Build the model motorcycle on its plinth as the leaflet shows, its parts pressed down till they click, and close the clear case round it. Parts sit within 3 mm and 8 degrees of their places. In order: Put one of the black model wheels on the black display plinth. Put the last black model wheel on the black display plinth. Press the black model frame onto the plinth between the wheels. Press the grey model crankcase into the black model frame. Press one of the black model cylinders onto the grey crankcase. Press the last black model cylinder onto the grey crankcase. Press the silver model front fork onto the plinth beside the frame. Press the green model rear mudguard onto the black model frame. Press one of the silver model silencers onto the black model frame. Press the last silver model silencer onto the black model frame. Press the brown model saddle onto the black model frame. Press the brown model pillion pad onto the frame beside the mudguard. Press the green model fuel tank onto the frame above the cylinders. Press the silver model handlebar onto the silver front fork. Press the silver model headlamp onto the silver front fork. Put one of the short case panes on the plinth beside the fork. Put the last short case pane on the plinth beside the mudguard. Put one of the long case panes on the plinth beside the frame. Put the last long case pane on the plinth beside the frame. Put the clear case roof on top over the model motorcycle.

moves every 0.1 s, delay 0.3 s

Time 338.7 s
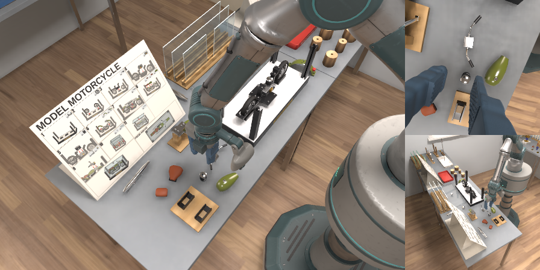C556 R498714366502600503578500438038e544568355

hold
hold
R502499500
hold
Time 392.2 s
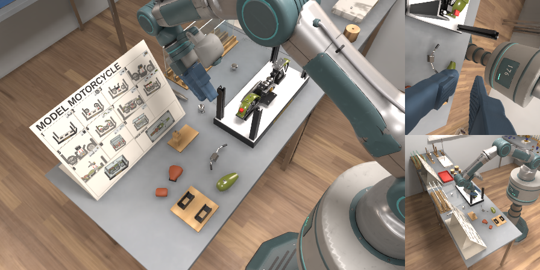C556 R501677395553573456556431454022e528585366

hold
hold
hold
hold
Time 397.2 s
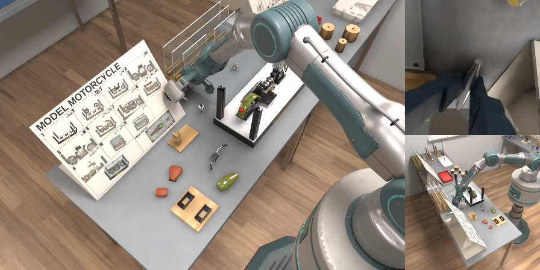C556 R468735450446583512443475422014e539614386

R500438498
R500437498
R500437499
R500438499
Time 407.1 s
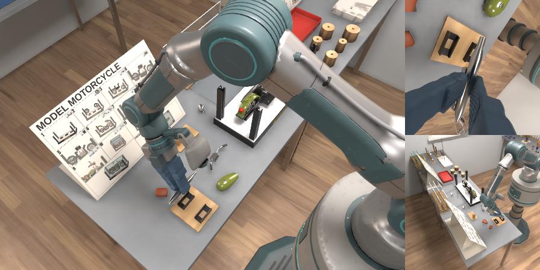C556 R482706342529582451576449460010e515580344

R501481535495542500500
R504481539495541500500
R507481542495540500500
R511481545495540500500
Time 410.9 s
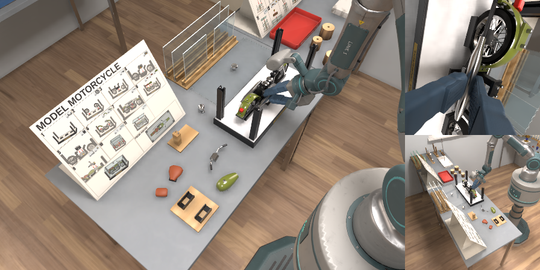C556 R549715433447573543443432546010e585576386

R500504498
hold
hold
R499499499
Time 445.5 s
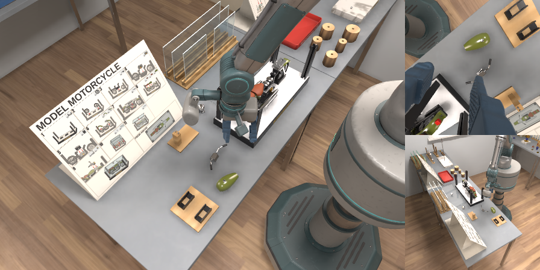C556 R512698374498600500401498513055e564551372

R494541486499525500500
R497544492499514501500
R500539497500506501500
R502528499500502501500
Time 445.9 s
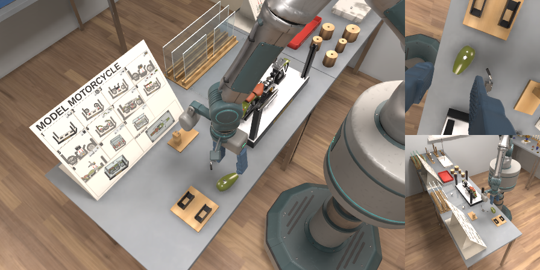C556 R508712365501600501422500563055e553562367

R502514500
hold
hold
hold
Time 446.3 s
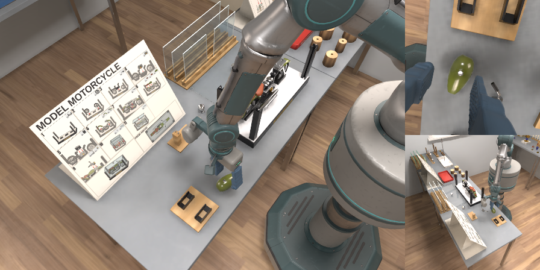C556 R507727363500600500428500569055e543574365

hold
hold
R501499501
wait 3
R502505502500507500500
R502512504500513500500
R502519503500510500500
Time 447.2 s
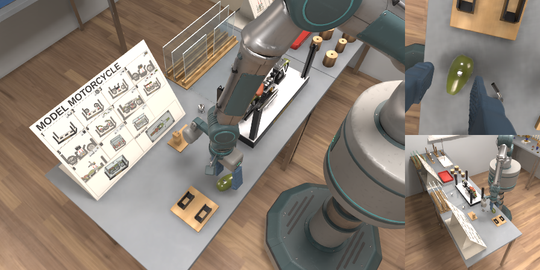C556 R507728364500600500428500569055e542575365

R502522501
R503517498
R503508497
R503502498
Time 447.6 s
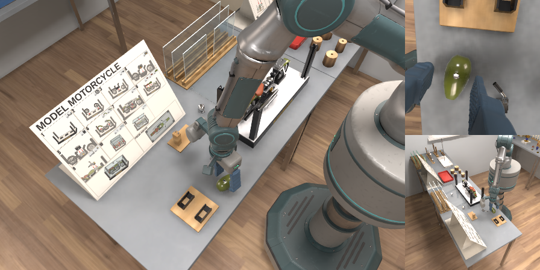C556 R507733365500600500437500578055e540579366

hold
hold
R501498500500500500473
hold
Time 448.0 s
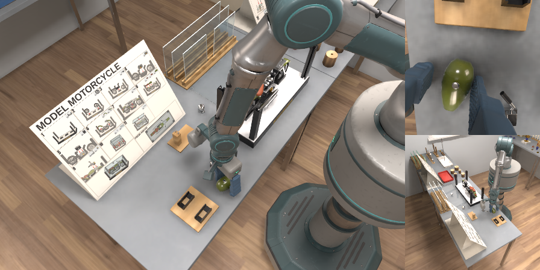C556 R508738364500600500437500578055e537584365

hold
hold
hold
hold
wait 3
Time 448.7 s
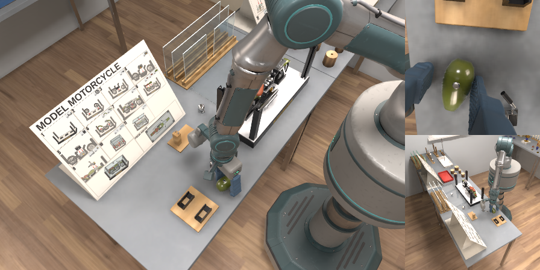C556 R508738364500600500437500578054e537584365

hold
R501485500
R501469500
R501453500
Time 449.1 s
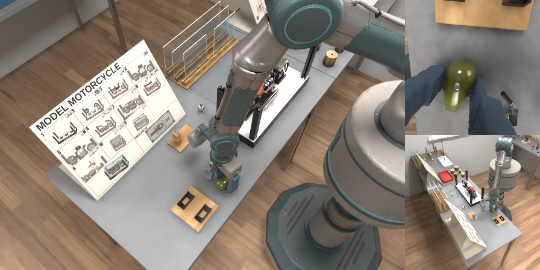C556 R508738364500600500437500578039e537584365

R501443501
R502437503500497500500
R505438506500492499500
R510444515500481499500
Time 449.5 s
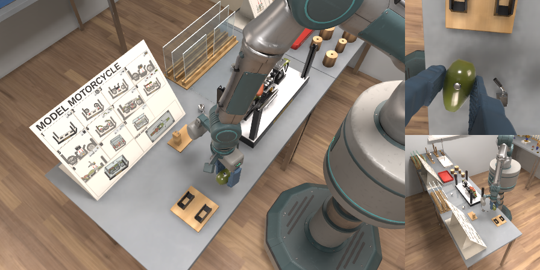C556 R508724364500600500437500578039e543574365

R515453524500470499500
R519464530499463499500
R521472532500460499500
R521475533500458499500
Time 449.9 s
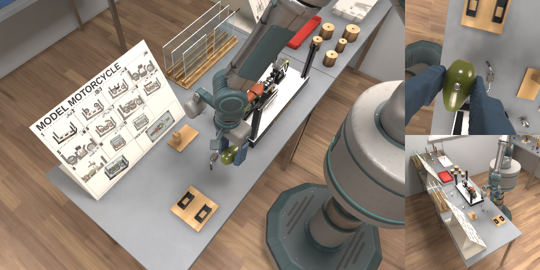C556 R511699368499600500423499563039e559556368

R521473534500458500500
R522472534500458500500
R522474533500458499500
R522480533501458499500
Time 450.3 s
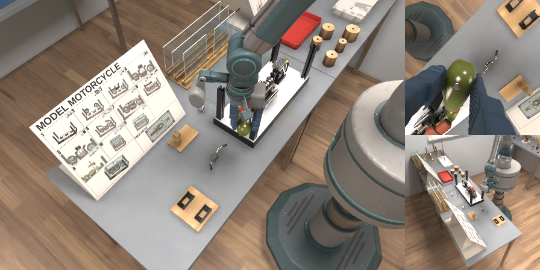C556 R519687382500600500400500508039e572546375

R521487534501458499500
R521494534500458499500
R521500534500458499500
R522504534501458500500
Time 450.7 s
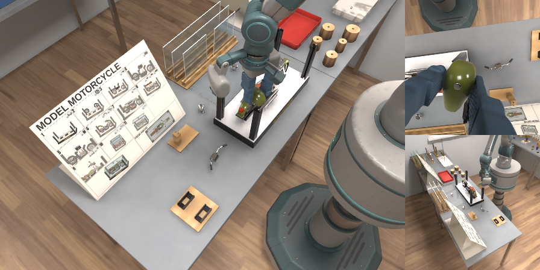C556 R528677396500600500415500448039e584539380

R522506533501458500500
R522507533501458500500
R521509533501458500500
R521510533501458500500
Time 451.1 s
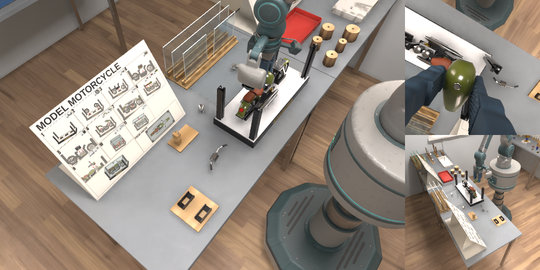C556 R537678411500600500462500407039e589538386

R521510533501458499500
R521510533501459500500
R521512533501459500500
R519521529501464500500
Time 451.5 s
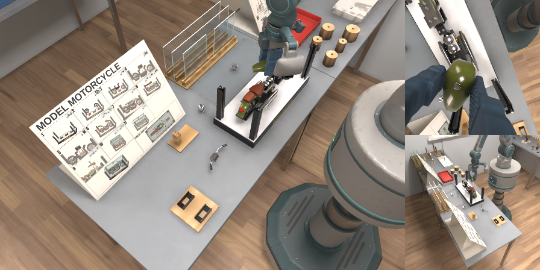C556 R546682425499600500524501403039e590539393

R515531523501471500500
R508533513501483500500
R503527505501493500500
R501515500
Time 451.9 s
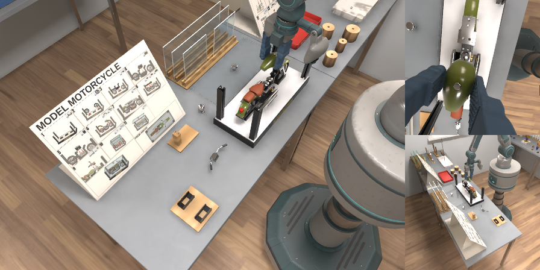C556 R554690438498600500572501431039e590543404

hold
hold
hold
R500500499
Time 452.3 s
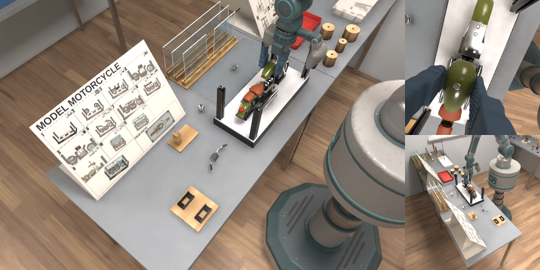C556 R555700441498600501579502439039e585549412

hold
R501505499
R501514499501501500500
R501519499
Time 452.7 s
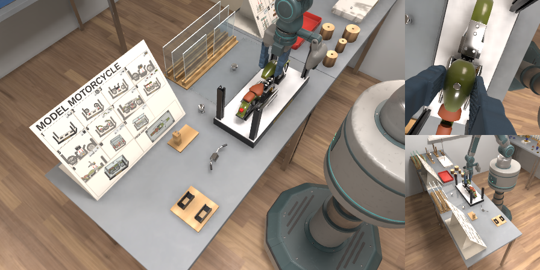C556 R555700441498600501579502439039e584549412

R500515499
R500510499500501501500
R501509499
R501509499500500500500
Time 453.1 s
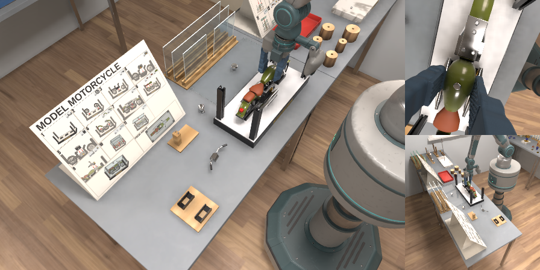C556 R555706441499600501579502438039e581553415

R500505499
hold
hold
R500502499
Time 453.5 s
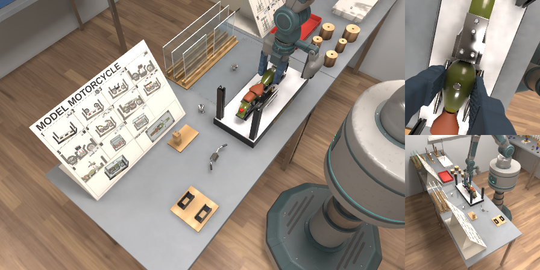C556 R555709441498600502578503438039e579555417

R501500499
hold
R501499499
R500498499
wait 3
R500499499500500500515
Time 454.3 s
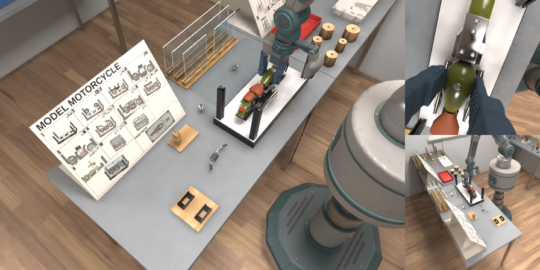C556 R555709441498600502578503438039e579555417

R500500499500500500511
hold
R500499500
hold
R502499498
R504497497
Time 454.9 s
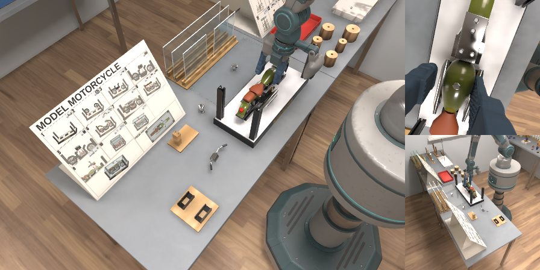C556 R555709441498600502578503438050e579555417

R504489497
R502478498
R499466498
R495458496500500499484
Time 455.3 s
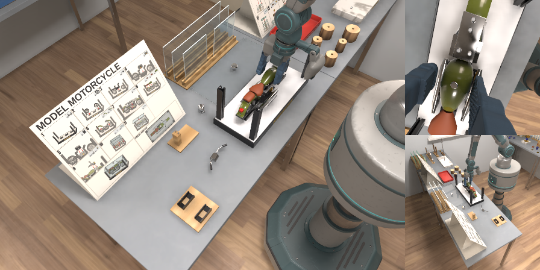C556 R556708440498600502578503438050e580555417

R486463492499499498500
R476474486498498497500
R464480480498497495500
R457481474499497494500
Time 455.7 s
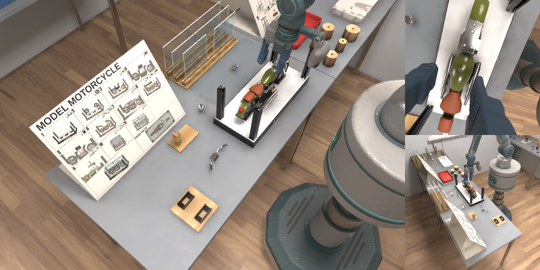C556 R555693439498600502578502438050e587546409

R454480467500497494500
R455481463500496494500
R457485459501496494500
R459492457501497494500
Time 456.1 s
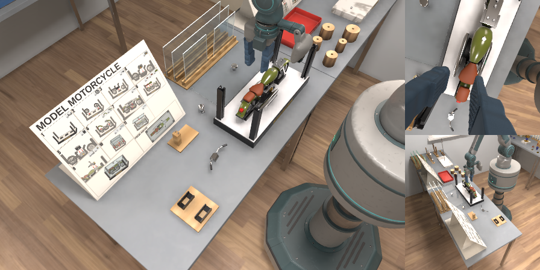C556 R539685430506600500581495441034e583544400

R464507455502497495500
R469522456503497496500
R473532456503497496500
R476535456504497496500
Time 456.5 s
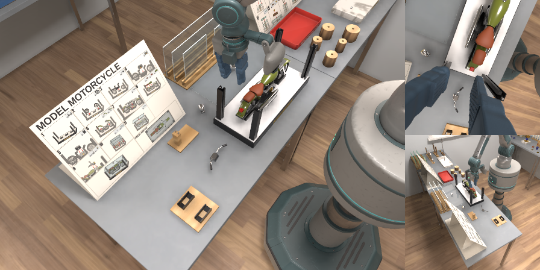C556 R520680412516599503583488445034e573547390

R480534456504497497500
R484533458504497498500
R489538468503498499500
R493545479502499499500
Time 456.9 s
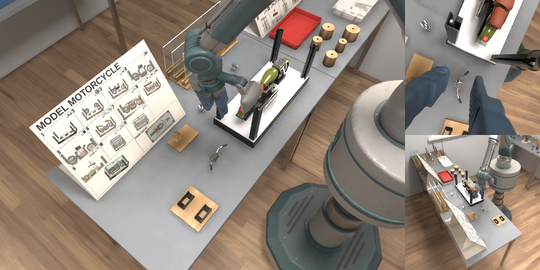C556 R508693393523597510584486448034e557558380

R497549490
R500548496500500501500
R502540499
R502530500
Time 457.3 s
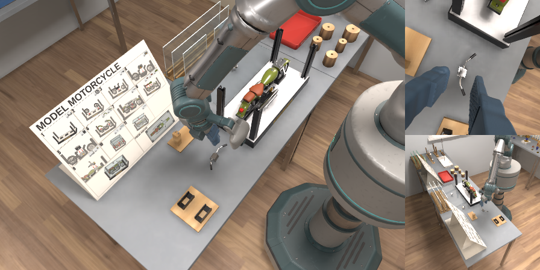C556 R503711380526595516585485449034e545572370

R502515500
R502504501
hold
hold
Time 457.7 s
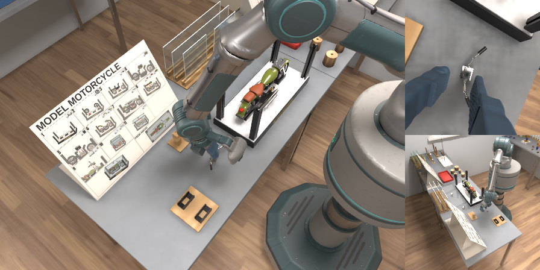C556 R503727380525595516585486449034e537584369

R504507501500499500496
R507515502
R508520503500499500500
R507519503
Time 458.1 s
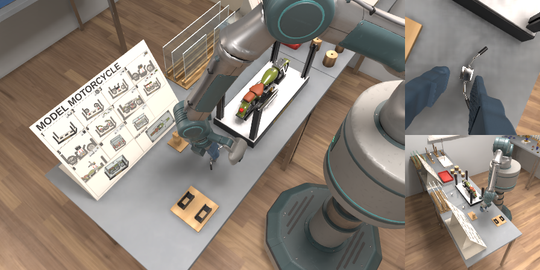C556 R503728380525596515585486449034e537585370

R504513503
R501506503
R500501502
R501501501
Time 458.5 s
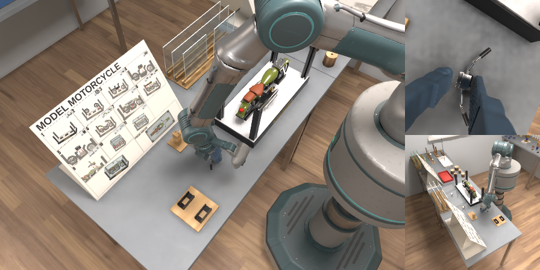C556 R506737381525595516586486451030e534590370

R501501501500500500490
R501501501500500500490
R501501501500500500490
R501501501500500500482
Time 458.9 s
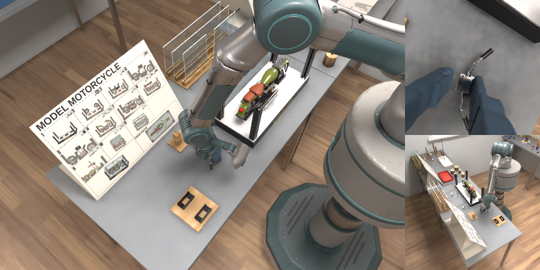C556 R505737382525596516586486451029e533592371

hold
hold
hold
hold
hold
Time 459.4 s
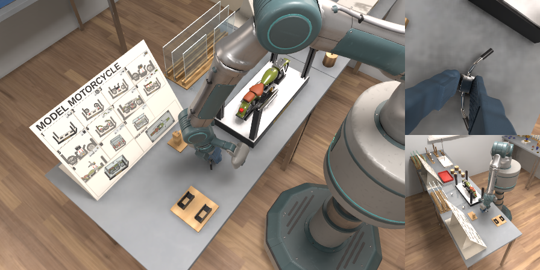C556 R505737382525596515586486451020e533592371

hold
hold
hold
R501487501
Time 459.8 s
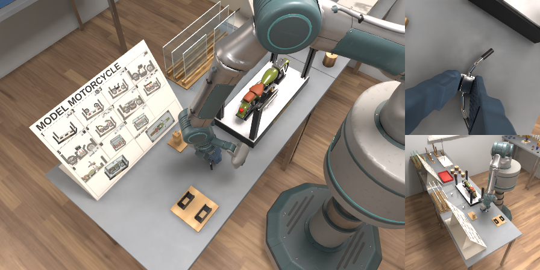C556 R505737382525596515586486451019e533592371

R501472501
R501455500
R501444500
R501438502500501500500
R503438506500504499500
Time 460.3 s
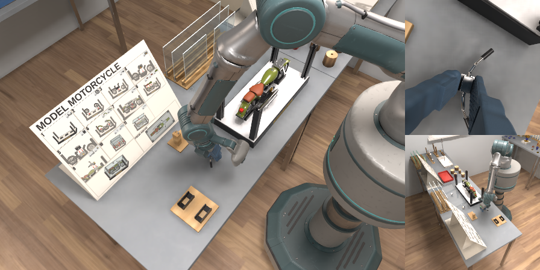C556 R505732382524596516586486451019e535587371

R506443516501509499500
R509450526501514499500
R513461537500521500500
R517470545500525500500
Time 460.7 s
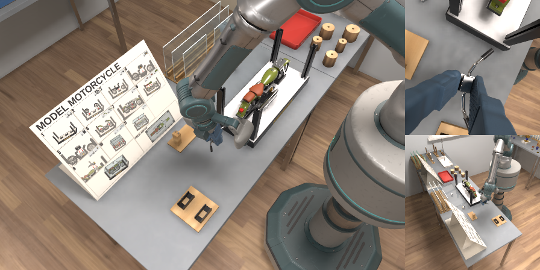C556 R506707383524596515585487449019e546569372

R521474549500528500500
R524475550501529500500
R528479550501530500500
R531484549501531500500
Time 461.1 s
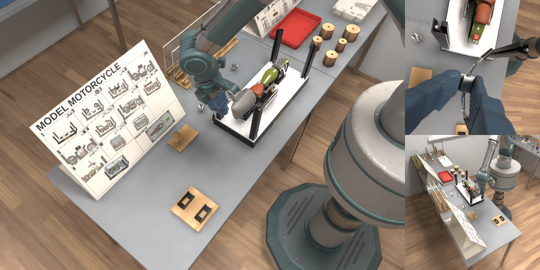C556 R510690398527596508567487427019e557559381

R535493547501532500500
R538501545500533499500
R541505543499534499500
R544505541500534500500
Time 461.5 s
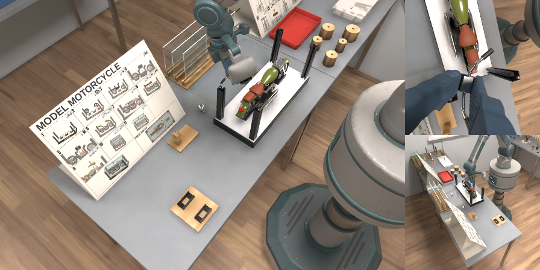C556 R522682419527596495528487405019e567554395

R547505537500534500500
R547505532500533500500
R539507525499528500500
R529511518499521500500
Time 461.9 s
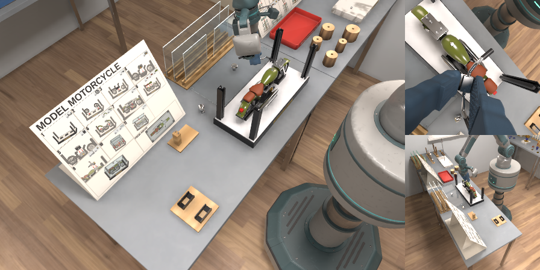C556 R539683438522596481478486403019e576553410

R516517510500511499500
R507521503501504499500
R502514499
R501504498
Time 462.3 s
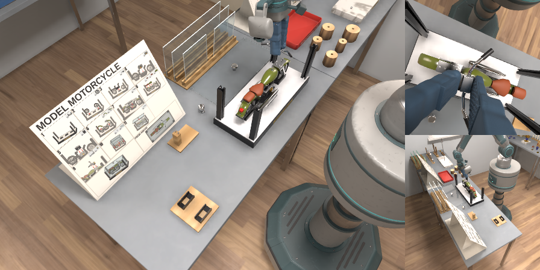C556 R555687450511595472441483421019e586553420

hold
hold
hold
hold
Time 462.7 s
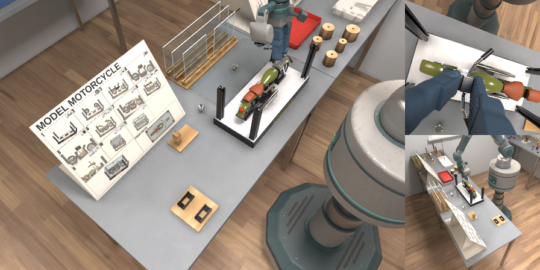C556 R557693451511595472438484423019e585556424

R500499499
R499499498
hold
hold
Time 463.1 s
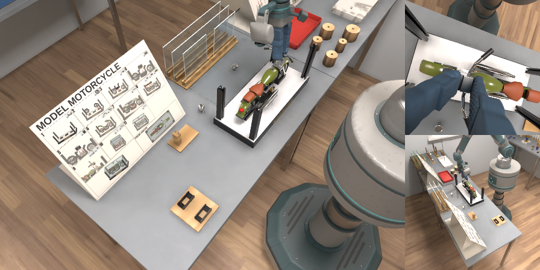C556 R557693451511595472438484423019e585556424

hold
R501510499501501501500
R501519499
R500519499
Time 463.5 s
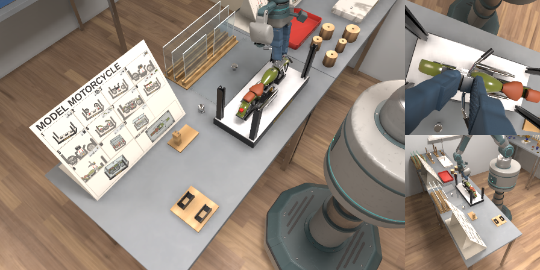C556 R557693451511595472438484423019e585556424

R500512500
R500505499
hold
hold
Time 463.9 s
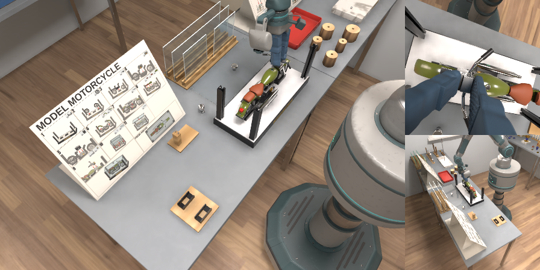C556 R557700451510596472437484424019e583560426

hold
R500503499
R500506499
R500505499
hold
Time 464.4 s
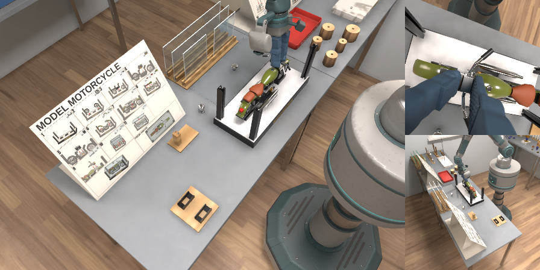C556 R557701451510596473437485424019e583560427

hold
R500502499
R500501499
R500500499
R500499499
hold
